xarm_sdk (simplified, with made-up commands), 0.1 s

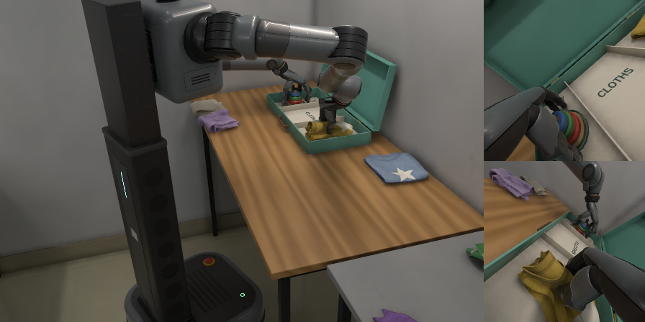R 548 -132 33, 1 0 -100, 38 93 0, 9, tips 19 38 121, 25 65 125, 6 62 125, -14 58 122. L 664 168 29, 0 0 -100, -90 44 0, 79, tips 17 1 123, 28 -95 125, 6 -95 125, -13 -40 67. Base. Camera -523 -1154 725, 49 72 -48, 81 -58 -5
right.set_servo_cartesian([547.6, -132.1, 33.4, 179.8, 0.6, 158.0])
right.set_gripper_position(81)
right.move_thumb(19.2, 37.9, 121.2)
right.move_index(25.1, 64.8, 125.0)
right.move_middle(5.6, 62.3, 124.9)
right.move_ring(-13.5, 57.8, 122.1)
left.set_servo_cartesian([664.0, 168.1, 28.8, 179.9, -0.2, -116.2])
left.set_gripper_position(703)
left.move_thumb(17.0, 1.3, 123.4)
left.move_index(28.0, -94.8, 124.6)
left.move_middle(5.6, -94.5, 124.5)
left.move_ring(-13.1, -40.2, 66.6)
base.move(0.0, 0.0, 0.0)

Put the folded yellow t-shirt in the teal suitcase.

right.set_servo_cartesian([547.5, -132.0, 31.4, 179.8, 0.5, 158.0])
right.set_gripper_position(0)
right.move_thumb(22.0, 67.0, 106.8)
right.move_index(23.2, 41.3, 115.7)
right.move_middle(5.6, 49.2, 119.3)
right.move_ring(-13.7, 55.6, 121.3)
left.set_servo_cartesian([664.2, 168.1, 29.6, 179.9, -0.3, -116.2])
left.set_gripper_position(707)
left.move_thumb(16.9, 1.2, 123.4)
left.move_index(27.8, -94.9, 124.4)
left.move_middle(5.6, -95.0, 123.9)
left.move_ring(-13.2, -40.2, 66.0)
